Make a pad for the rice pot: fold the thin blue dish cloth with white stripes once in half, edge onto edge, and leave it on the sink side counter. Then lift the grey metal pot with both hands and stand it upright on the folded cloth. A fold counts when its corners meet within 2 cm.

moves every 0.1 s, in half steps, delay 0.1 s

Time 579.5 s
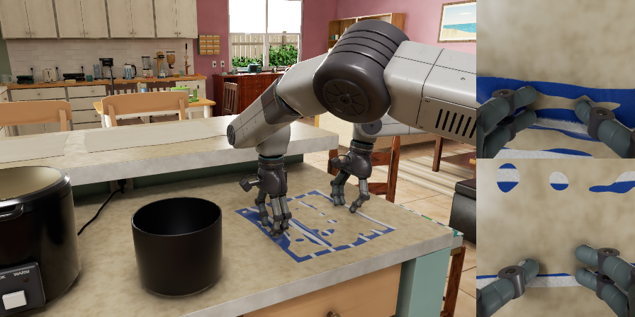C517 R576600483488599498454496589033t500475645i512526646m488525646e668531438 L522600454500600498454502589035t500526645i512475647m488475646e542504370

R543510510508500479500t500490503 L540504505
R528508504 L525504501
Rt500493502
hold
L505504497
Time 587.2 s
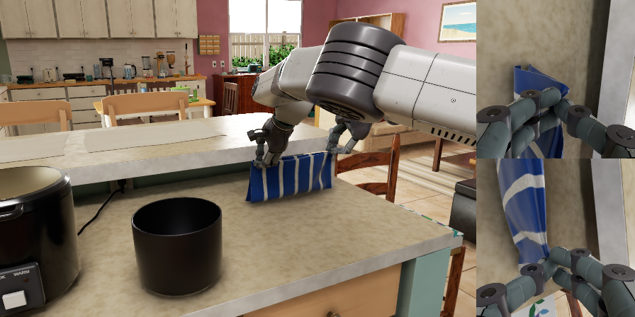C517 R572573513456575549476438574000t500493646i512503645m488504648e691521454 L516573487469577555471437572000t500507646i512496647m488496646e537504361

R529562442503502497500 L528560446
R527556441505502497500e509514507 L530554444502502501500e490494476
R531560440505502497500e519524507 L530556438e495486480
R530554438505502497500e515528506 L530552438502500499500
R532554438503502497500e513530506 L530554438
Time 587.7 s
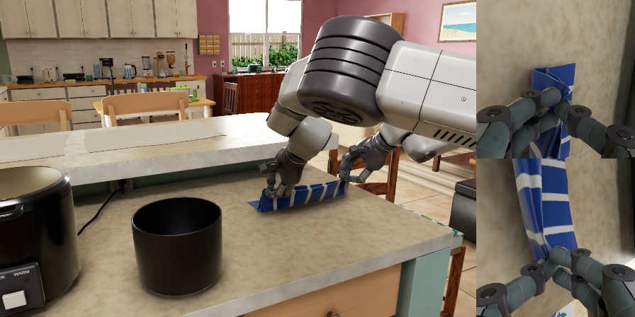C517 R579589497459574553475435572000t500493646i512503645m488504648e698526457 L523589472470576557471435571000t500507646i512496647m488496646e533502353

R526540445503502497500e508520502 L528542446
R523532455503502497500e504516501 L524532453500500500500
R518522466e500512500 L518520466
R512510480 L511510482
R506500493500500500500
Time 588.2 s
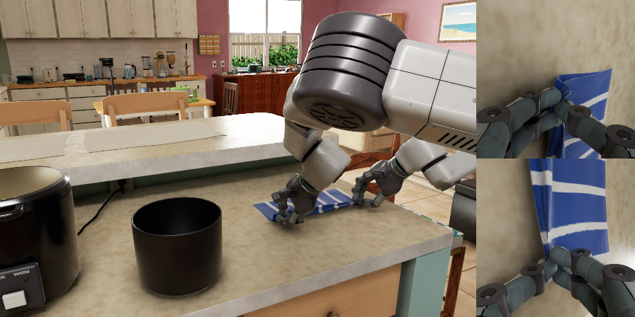C517 R584598485461574555475434570000t500493646i512503645m488504648e700529458 L528598460470576558471435570000t500507646i512496647m488496646e531503348

hold
L502496499
hold
hold
R501496498
R500496500
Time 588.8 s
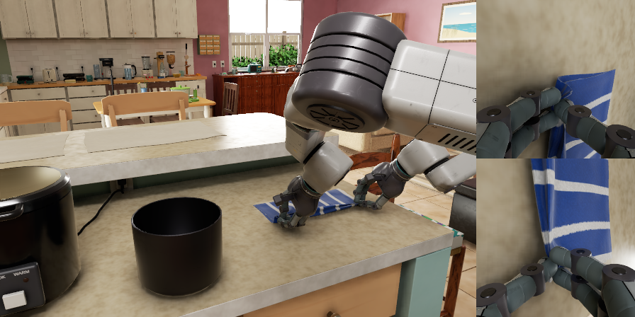C517 R585599485461574556475434570000t500493646i512503645m488504648e700529458 L528599460470576558471435570000t500507646i512496647m488496646e531503348

hold
hold
hold
R507498491 L507496491
R508498486 L508496486
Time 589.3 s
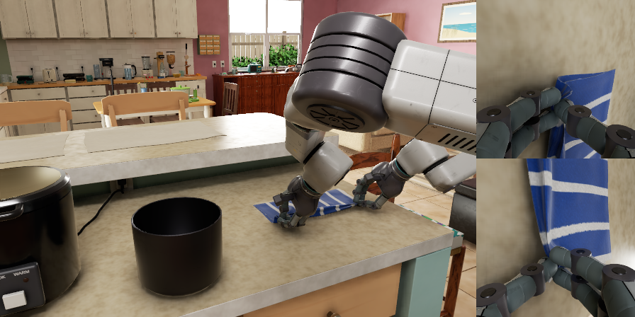C517 R584599485461574555475434570000t500493646i512503645m488504648e700529458 L529599460470576558471435570000t500507646i512496647m488496646e531503348

R511496482 L509496482
R511496482 L509496482502500501500e502490499
R509496482 L511498482e505486504
R508498486 L510496486e505486504
R507498491 L507496490e503492503
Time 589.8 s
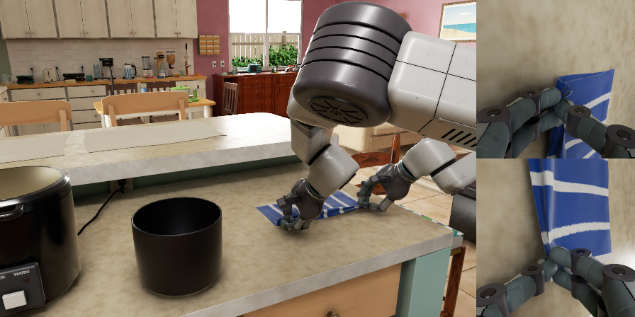C517 R586598481461574555475434570000t500493646i512503645m488504648e701529458 L530599456470575558471434570000t500507646i512496647m488496646e531501346

L504496495
hold
hold
R505494497t500515493 L503494497
R505494495t500506496i500500499m500496497 L504494495t500494496i500503497m500502498
R505492495t500490499i500515501m500512499 L504492495t500509499i500488500m500488500
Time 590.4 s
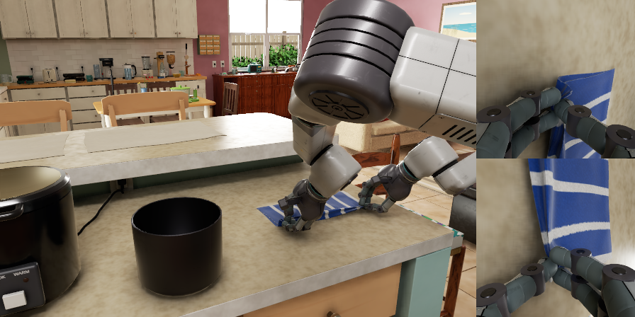C517 R587598480461574556475434570000t500493646i512503645m488504648e702529458 L531598455470576558471435570000t500507646i512496647m488496646e531500345

R504494495t500478499i500524501m500521499 L505494495t500519500i500478500m500478500
R504494495t500476500i500524501m500525500 L505494495t500521501i500476501m500478501
R504494493t500484500m500517500 L506494493i500485500
R508492488t500489501i500507500 L508490488t500506500i500492500
R510490480501498498500t500491501 L510486480498502501500m500493501
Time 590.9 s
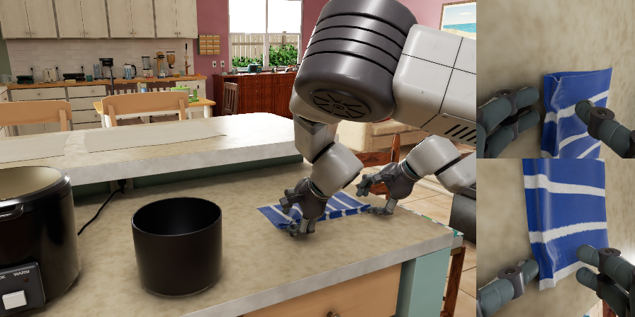C517 R587597479461573556475433570036t500475644i512528646m488528647e702529458 L531597454470575558471434570034t500528646i512476646m488477646e531499344

R513480470502494499500t500491501e506484502 L508470471495508503500i500496501m500493501
R512470466503490497500t500493501 L506458464495512503500i500499500m500497500
R507462469503488497500t500497501 L503454468495514503500m500501500
R501468473503488497500t500502500 L499462473493512504500i500501500
R502480486502492499500t500504500 L498474485495508503500
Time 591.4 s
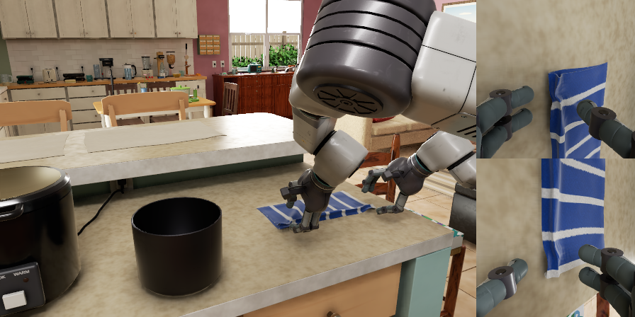C517 R589590471459573554467433566046t500466646i512529646m488529646e704524459 L532588446474577558479437575039t500528646i512472647m488472647e530496332

hold
hold
hold
R501496502495500496500t500503500i500498500m500497500
R500494506488502490500m500498500
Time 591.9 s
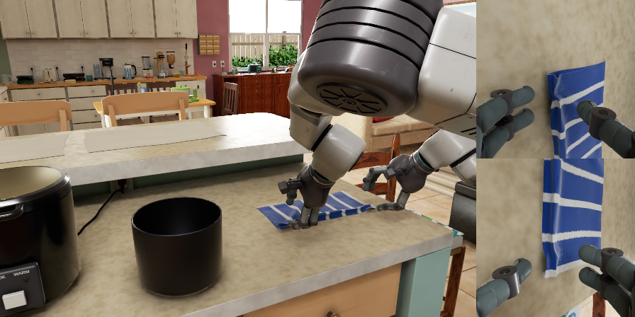C517 R589590471459574553466434567042t500470646i512529646m488529646e705523459 L532588446474578557481438576038t500528646i512473647m488473647e530496331

R499492512483504487500t500507498i500495499m500495499
R498494514479504486500t500502500i500499500m500499500
R499496516478504483500t500506499i500496500m500496500e476484491
R499496518474504480500t500498501i500501501m500500501
R496496520472506480500
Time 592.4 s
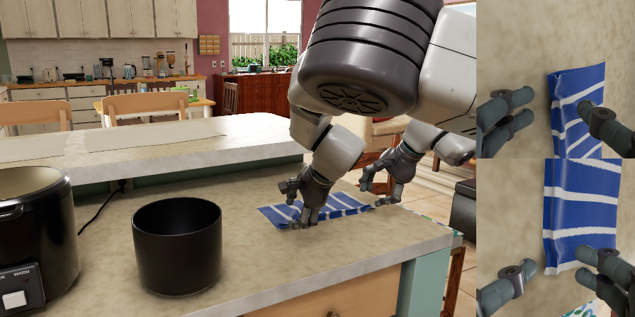C517 R588589475472588539460453579032t500476645i512525646m488525646e699519457 L532587445474578557480438576038t500528646i512473647m488473647e530496331

R497500518472506480500i500501500
R497504518474504480500m500501500
R499508518474504480500
R499514516476504483500
R501518513481504486500
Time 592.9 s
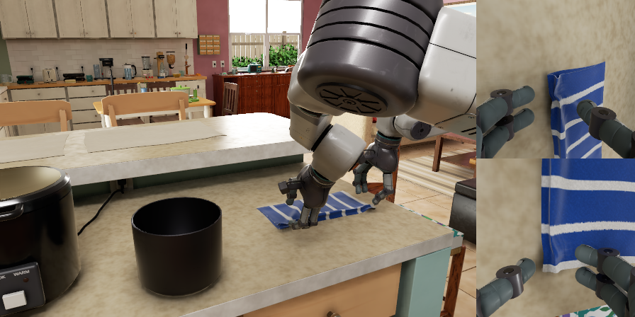C517 R587592480490598517458481588036t500473646i512526646m488526647e688522452 L532588445474578557480438576038t500528646i512473647m488473647e530496331

R502526509486504490500
R502528507490502493500
R503526503
R502518501
hold
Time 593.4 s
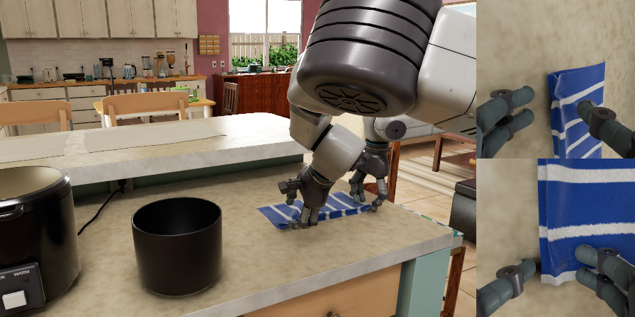C517 R587599481496600508458491590036t500473646i512526646m488526647e682527449 L532588445474578557480438576038t500528646i512473647m488473647e530496331

R504500499
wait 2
Rt500503500i500498500m500497500
Rt500505500i500495500m500494500
R502498499500500500500t500505500
Rt500505500i500495500m500494500
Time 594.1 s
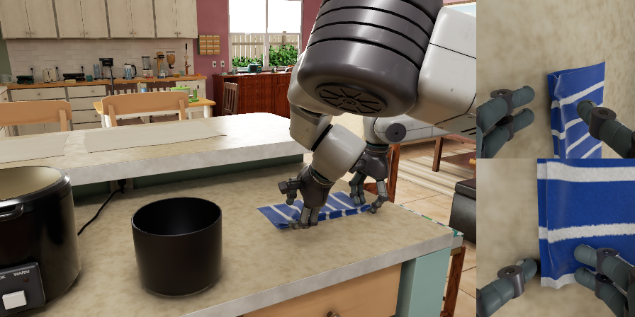C517 R587599481496600509458490590030t500476645i512523646m488523647e682528449 L532588445474578557480438576038t500528646i512473647m488473647e530496331

Rt500505500i500495500m500494500
Rt500505500m500494500
Rt500505500i500495500m500494500
Rt500505500i500495500m500494500
Rt500505500m500494500
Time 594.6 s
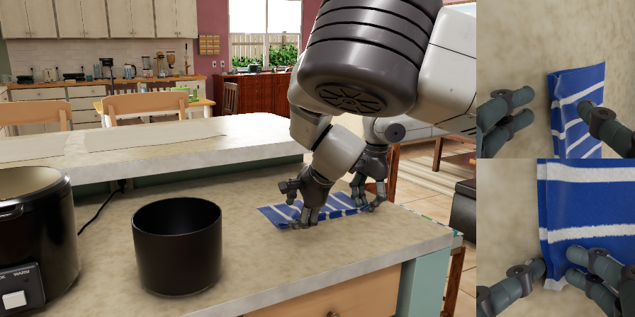C517 R587600481496600509458490590015t500483645i512516646m488514647e681528449 L532588445474578557480438576038t500528646i512473647m488473647e530496331

Rt500505500i500495500m500494500
Rt500505500i500495500m500494499
Rt500505500i500495500m500494499
Rt500505500i500495500m500494500
Rt500505500i500495500m500495500
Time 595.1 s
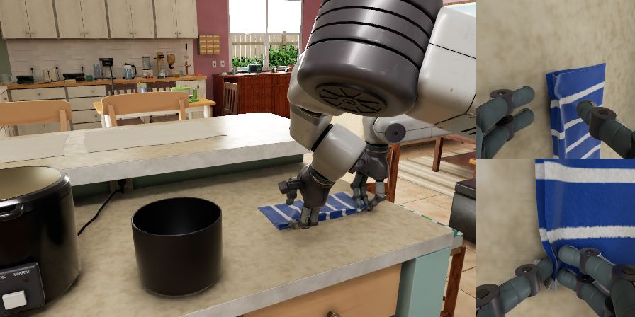C517 R587600481496600509458490590001t500490646i512510647m488507647e681528449 L532588445474578557480438576038t500528646i512473647m488473647e530496331

Rt500505500i500495500m500494500
Rt500506499i500495500
Rt500502499i500494500m500496499
Rt500504498i500498499m500495498
Rt500510496i500494497m500491496
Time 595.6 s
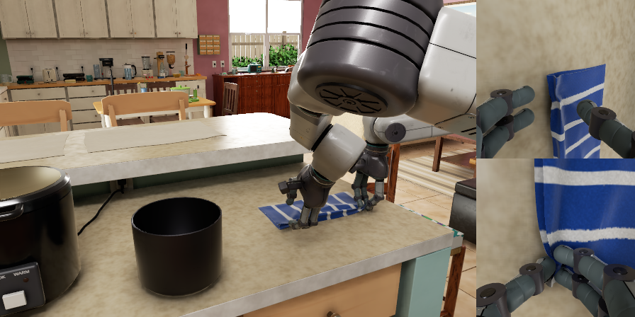C517 R587599481496600509458490590000t500491647i512506648m488506649e681528449 L532587445474578557480438576038t500528646i512473647m488473647e530496331

Rt500515493i500491495m500488494
Rt500518491i500489494m500485493
Rt500517492
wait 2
R504496499t500515493i500491496m500487494
R504492499t500504496i500501498m500499497
R505492497t500488499i500514500m500514499
R506494493t500481499i500520500m500521499
R507494491t500480500i500520501m500521500e496494499
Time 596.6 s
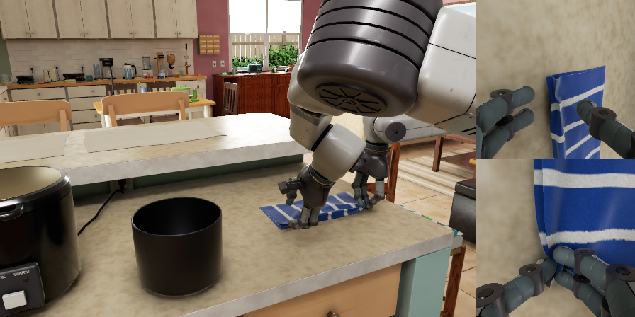C517 R587599481496600509458490590000t500491645i512508646m488507647e682527449 L532588445474578557480438576038t500528646i512473647m488473647e530496331

R507494491t500489500i500512500m500512500
R504494493i500505500
R504496493i500501500
R506494493
R506490493
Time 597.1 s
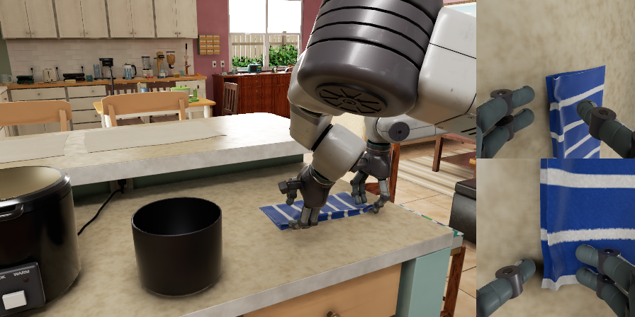C517 R587598480496600509458490590037t500473645i512526646m488526647e683526449 L532587445474578557480438576038t500528646i512473647m488473647e530496331

R506482493
R506474493
R506468493
R505468495
R504478495
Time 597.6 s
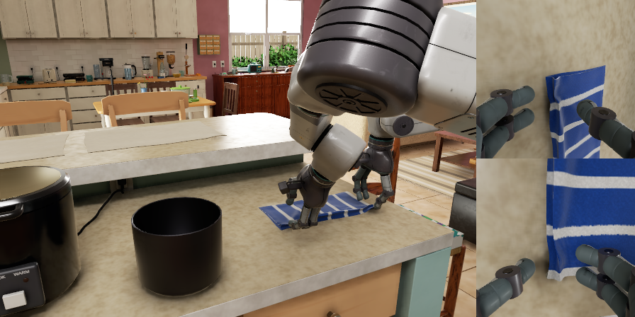C517 R588594478496600509458490590037t500473645i512526647m488526647e685524451 L532588445474578557480438576038t500528646i512473647m488473647e530496331

hold
hold
hold
R505506505504500501500t500502500i500497500m500497500
R505518512510502503500i500499500m500498500
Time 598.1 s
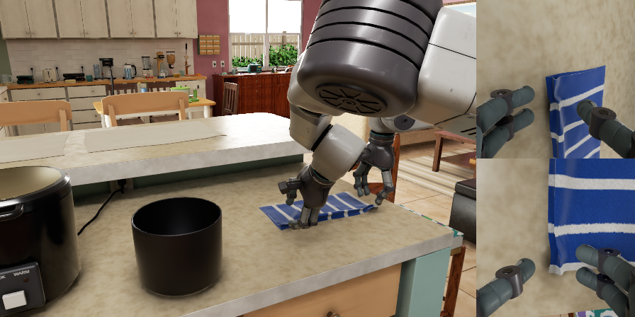C517 R588592478496599510458489590036t500473645i512526647m488526647e685523451 L532588445474578557480438576038t500528646i512473647m488473647e530496331

R505526512509502505500t500506499i500495499m500495499
R502528507505500504500t500503500i500497500m500497500
R503522503t500504499i500496499m500496499e493510496
R502516499t500500501i500499500m500499500
R502506499
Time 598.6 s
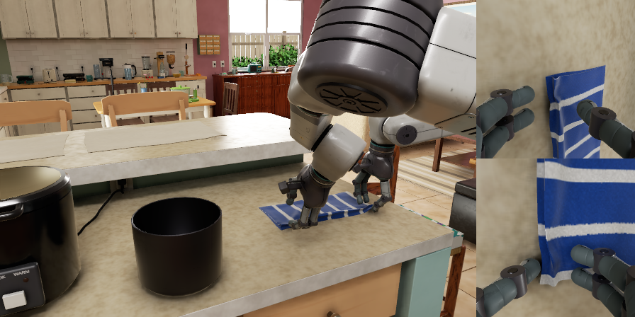C517 R588599481494599514459485590027t500478645i512521646m488521646e686525451 L532587445474578557480438576038t500528646i512473647m488473647e530496331

hold
hold
R505496497t500504500i500497500m500496500
R506494493t500505500i500496501
R506494493t500505500
R506494493t500505500i500496500m500496500
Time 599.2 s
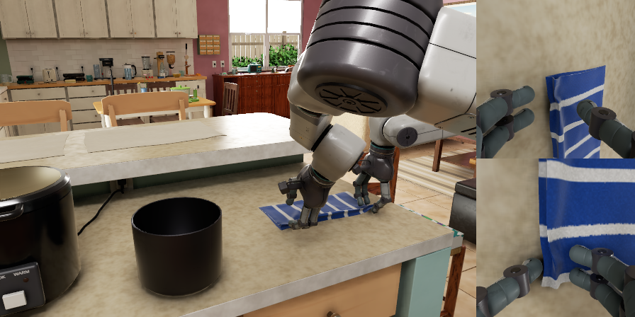C517 R588599480494599514459485590022t500480646i512520646m488519646e686525451 L532588445474578557480438576038t500528646i512473647m488473647e530496331

R506496493t500505500i500494500m500496501
R507496491t500505500m500496501
R507496491t500505500i500495500m500495500
R506496493t500505500i500494500m500494500
R504496495t500505500i500494500m500494500
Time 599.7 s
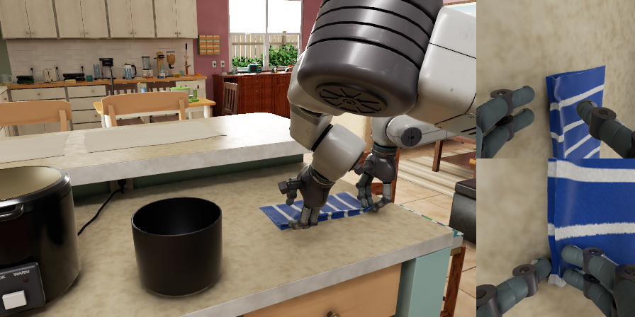C517 R589599478494599514459485590009t500488646i512513647m488514647e687525452 L532588445474578557480438576038t500528646i512473647m488473647e530496331

Rt500505500i500494500m500494500
R503496497t500505500i500494500m500494500
Rt500505500i500494500m500494500
Rt500505500i500494500m500494500
Rt500503499i500497499m500497499
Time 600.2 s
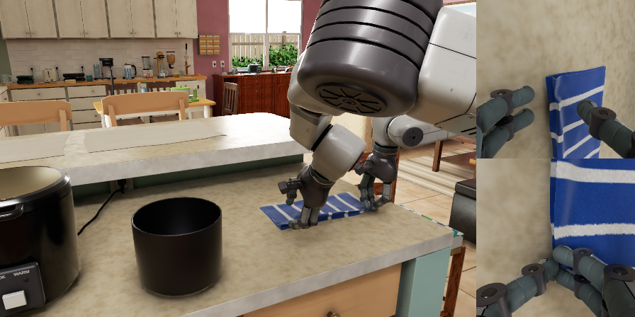C517 R589599478494599514459485590000t500495646i512505647m488505648e688525452 L532588445474578557480438576038t500528646i512473647m488473647e530496331

Rt500509496i500493497m500492497
Rt500514493i500489494m500489494
Rt500514492i500488494m500488494
hold
Rt500511494i500490495m500490495
R502494499t500502498i500499498m500499498 L500486492498506501500
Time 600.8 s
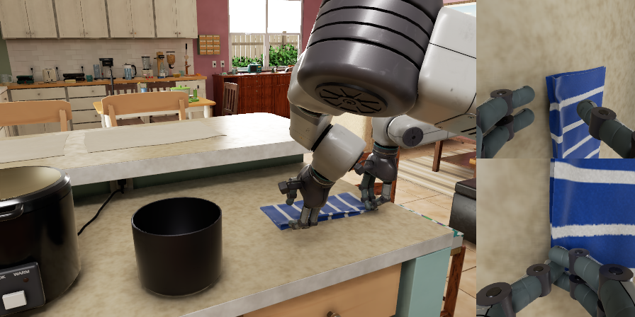C517 R589599478494599514459485590000t500499644i512502646m488502647e688525452 L532588445474578557480438576038t500528646i512473647m488473647e530496331

R503492497t500484501i500515500m500515500 L494476484496510505500
R504492495t500475501i500519500m500519500 L486466477494514507500
R506496493i500524501m500524501 L483462472490518506500
R506496493t500483500 L475456470488524505500
R506496493i500510500m500510500 L466452467488528507500
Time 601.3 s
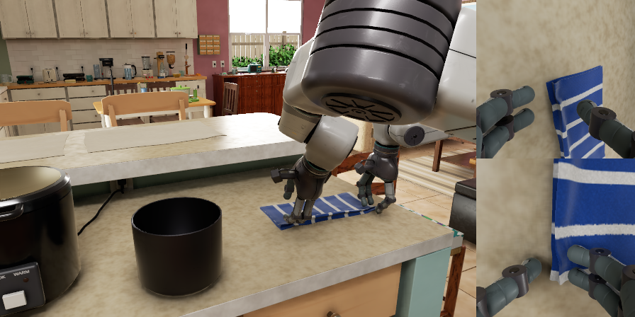C517 R590598477494599514459485590033t500474646i512525647m488525647e688524453 L527580440479581555495443582038t500528646i512473647m488473647e529498320

R506494493 L458452463485532508500
R506490493 L455454462485534510500
R506476493502498501500 L448454462485534510500e497532468
R505462491504494501500 L444456463485534510500e498524479
R499446483505484504500 L440460462482534512500e499514489
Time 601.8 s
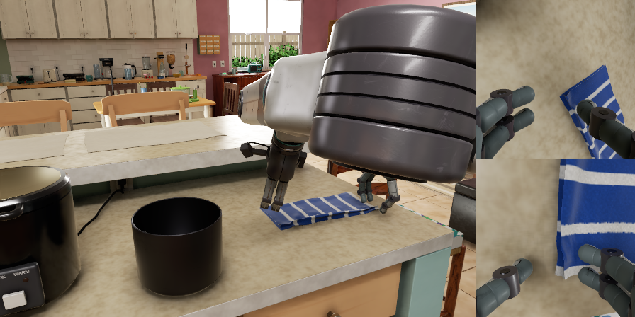C517 R590594475493599515457483589042t500470645i512529647m488529647e690522453 L514569430488586549524455586038t500528646i512473647m488473647e528506308

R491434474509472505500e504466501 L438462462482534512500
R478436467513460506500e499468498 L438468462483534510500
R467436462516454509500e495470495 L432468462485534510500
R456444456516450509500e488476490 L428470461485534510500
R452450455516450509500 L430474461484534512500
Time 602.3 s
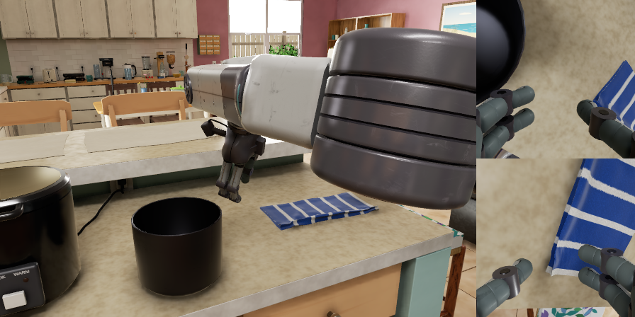C517 R584580468482596521434472570042t500470645i512529647m488529647e691515454 L498562421493591540550469581038t500528646i512473647m488473647e528507307

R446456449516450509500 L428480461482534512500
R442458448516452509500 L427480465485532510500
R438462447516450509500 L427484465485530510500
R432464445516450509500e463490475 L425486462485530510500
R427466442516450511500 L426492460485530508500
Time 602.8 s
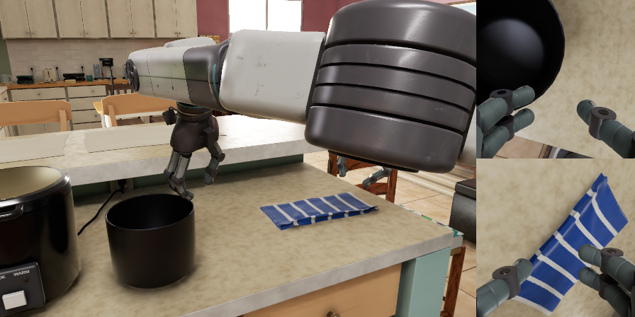C517 R566568454463590523412458524042t500470645i512529647m488529647e684511449 L476557411495596527576486564038t500528646i512473647m488473647e528502314

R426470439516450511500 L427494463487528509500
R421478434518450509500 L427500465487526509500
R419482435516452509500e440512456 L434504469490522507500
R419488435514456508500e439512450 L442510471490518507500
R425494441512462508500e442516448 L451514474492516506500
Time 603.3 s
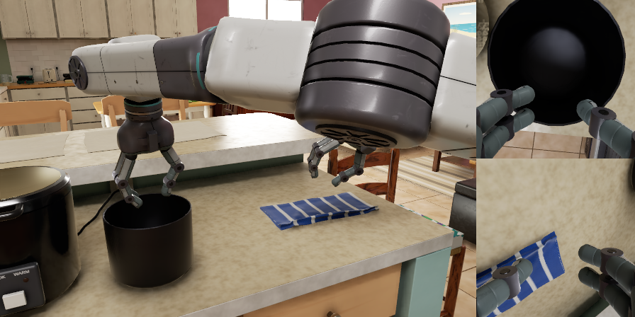C517 R543563437448584516415452479042t500470645i512529647m488529647e671512439 L457559402494598518588497547038t500528646i512473647m488473647e528502324

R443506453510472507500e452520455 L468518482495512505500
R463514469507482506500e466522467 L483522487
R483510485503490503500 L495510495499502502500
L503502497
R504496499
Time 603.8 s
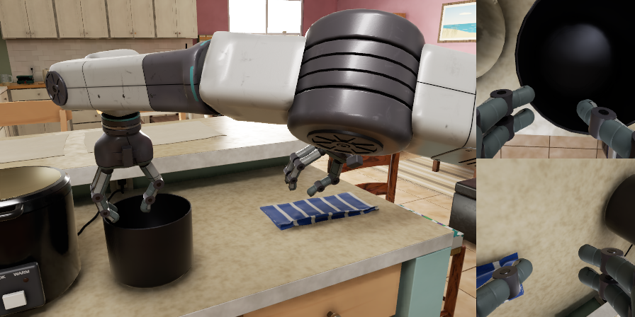C517 R533566430443582512421451464042t500470645i512529647m488529647e664515433 L451563399493599516591500541038t500528646i512473647m488473647e527504328

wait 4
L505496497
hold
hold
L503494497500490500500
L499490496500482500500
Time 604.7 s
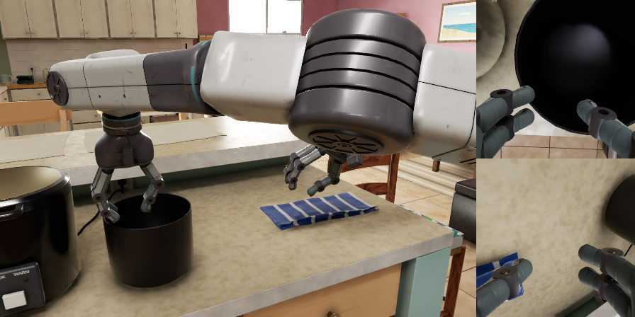C517 R534566430443582512421450464042t500470645i512529647m488529647e664515433 L451563399493598516591500541038t500528646i512473647m488473647e527504328

L493488494499474502500
L488490492499468502500
L482492491500464500500
L480496490500464500500
L482500491500466500500
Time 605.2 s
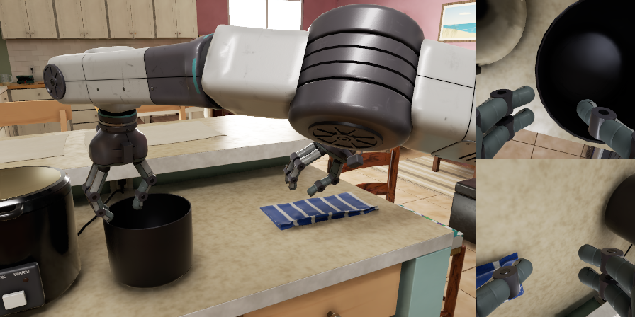C517 R534566430443582512421450464042t500470645i512529647m488529647e664515433 L447562398489599513576500565038t500528646i512473647m488473647e528504331

L484502491499468502500
L491502493501472502500
L499502496502480501500
L503498497500488500500
hold
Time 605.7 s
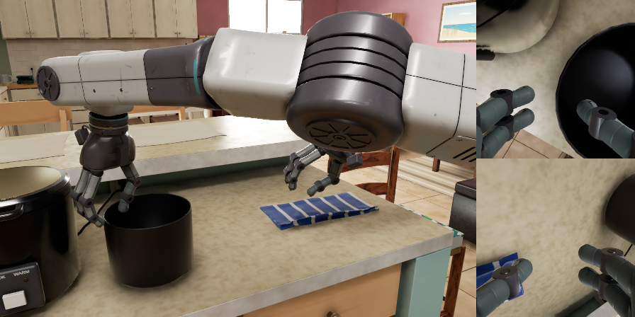C517 R534566430443582512421450464042t500470645i512529647m488529647e664515433 L443564397486598510559500581038t500528646i512473647m488473647e528504334

hold
hold
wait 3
L507494498
hold
hold
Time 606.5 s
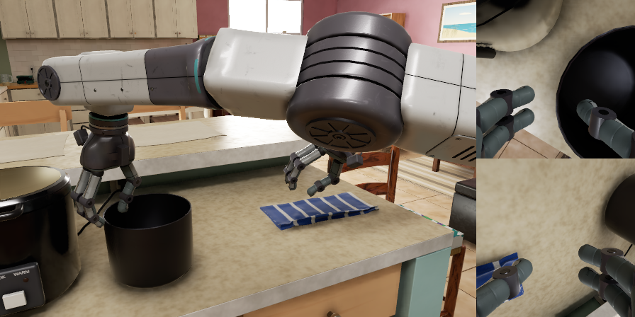C517 R534566430443582512421450464042t500470645i512529647m488529647e664515433 L443563397486598510558500582038t500528646i512473647m488473647e528504334

hold
L505514497t500494500i500505500m500506500
L502532499
L502546499t500494500i500505500m500506500
L504548499t500494500i500505500m500506500
L505540497t500494500i500505500m500506500
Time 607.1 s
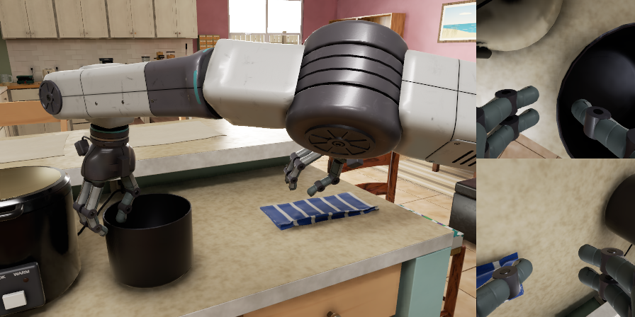C517 R534566430443582512421450464042t500470645i512529647m488529647e664515433 L443571397486598510558500582027t500522646i512478647m488479647e527508334

L505526497t500494500i500505500m500506500
L505510497t500494500i500505500m500506500
Lt500494500i500505500m500506500
Lt500494500i500505500m500506500
Lt500494500i500506500m500506500
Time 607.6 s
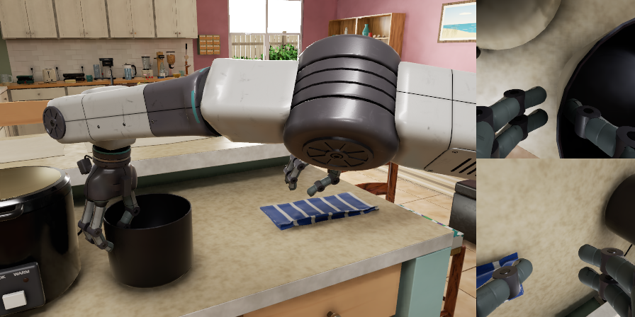C517 R534566430443582512421450464042t500470645i512529647m488529647e664515433 L443577397486598510558500582010t500513646i512485647m488487647e527509334

L505496497t500500499i500506500m500506500
Li500506500m500506500
Li500506500
Lt500499500i500501499m500502499
Lt500492498i500504498m500505497
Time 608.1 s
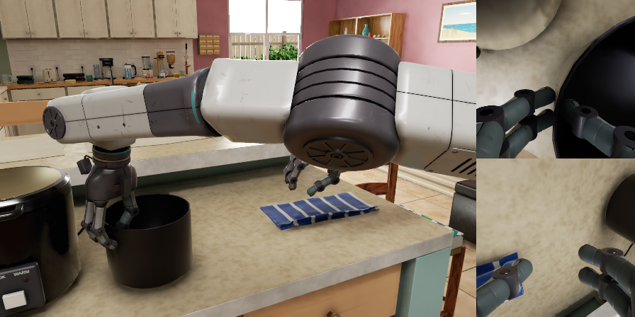C517 R534566430443582512421450464042t500470645i512529647m488529647e664515433 L442577397486598510558500582002t500512645i512493647m488494647e527509334

Lt500483493i500510495m500512494
Lt500477487i500517491m500518490
Lt500477486i500518490m500520489
Li500518490m500521489
Lt500478487m500520489
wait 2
L518494501502504499500
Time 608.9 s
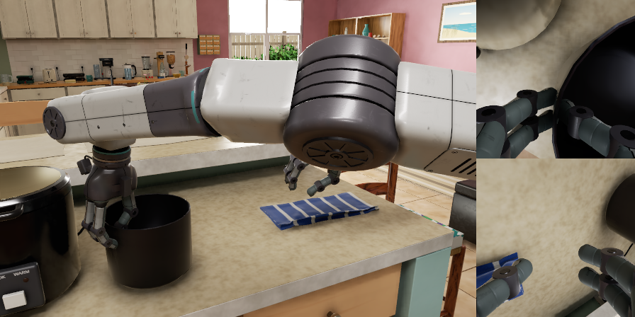C517 R534566430443582512421450464042t500470645i512529647m488529647e664515433 L442577397486598510558500582000t500508644i512495645m488496646e527509334

L534494503502510499500e498498477
L548496505500514500500e499494468
L559496511500516500500e501490467
L575494515500520500500e500490463
L585496516500522500500
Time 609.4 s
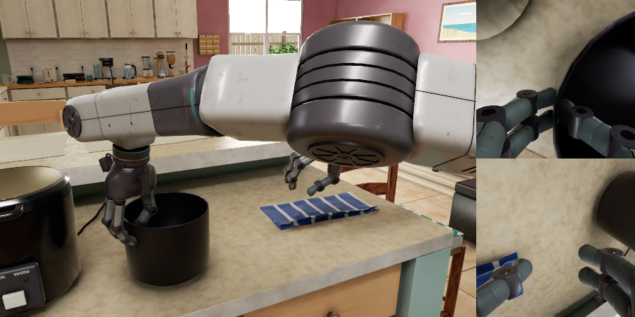C517 R534566430443582512421450464042t500470645i512529647m488529647e664515433 L455577400487598512568500574000t500508644i512494645m488496646e527506324

L586494518500524500500
L588496519501524498500
L590494521501524498500
L590494519501524498500
L588494521500524500500
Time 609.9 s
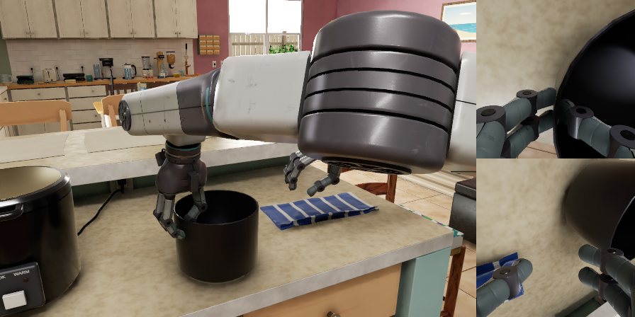C517 R534566430443582512421450464042t500470645i512529647m488529647e664515433 L477576405490598515582500558000t500508644i512494645m488496646e528505314

L586496518500522500500
L576496517500520500500
L565496514501516498500e499502502
L551494512501512498500e499504504
L537496508501510498500
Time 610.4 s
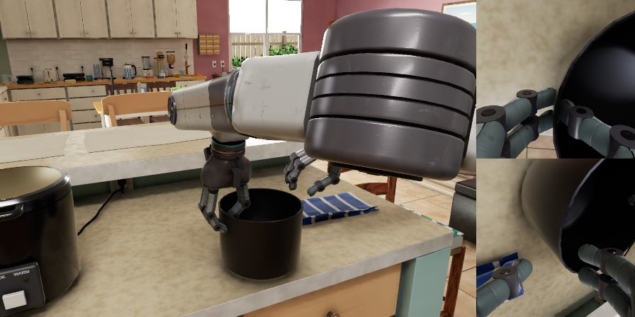C517 R534566430443582512421450464042t500470645i512529647m488529647e664516433 L495577410492598516590500544000t500508644i512494645m488496646e528505311

L522496504
L509496498500502500500
L505494497
hold
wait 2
L502496499
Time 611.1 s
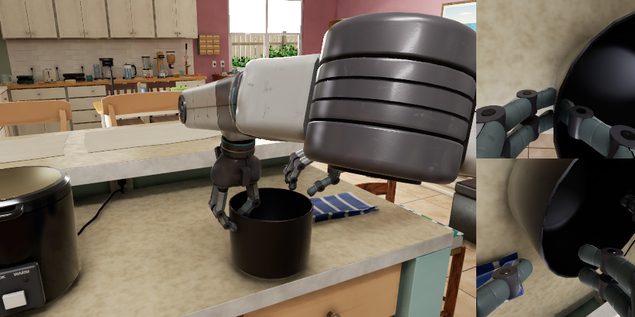C517 R534566430443582512421450464042t500470645i512529647m488529647e664515433 L497576411493598516591500541000t500508644i512495645m488496646e528505311

L500496500
hold
hold
hold
R507514491499500502500t500504500i500495500m500495500
R510532486
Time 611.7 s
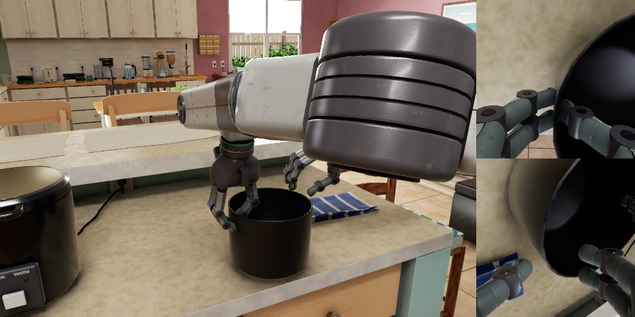C517 R534566430443581512421450464042t500470645i512529647m488529647e664516433 L497577411493598516591500541000t500508644i512495645m488496646e528505312

R510544488t500504500i500495500m500495500
R506546493t500504500i500495500m500495500
R503538497t500504500i500495500m500495500e492518492
R502526499t500504500i500495500m500495500
Rt500504500i500495500m500495500
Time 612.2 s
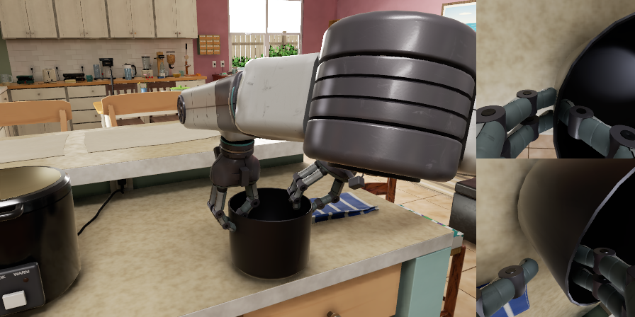C517 R534576428443581512421450464029t500476645i512522647m488522647e664520434 L497577411493598516591500541000t500508644i512495645m488496646e528505312

R504502499t500504500i500495500m500495500
Rt500504500i500495500m500495500
Rt500504500i500495500m500495500
Rt500504500i500495500m500495500
Rt500504500i500495500m500495500
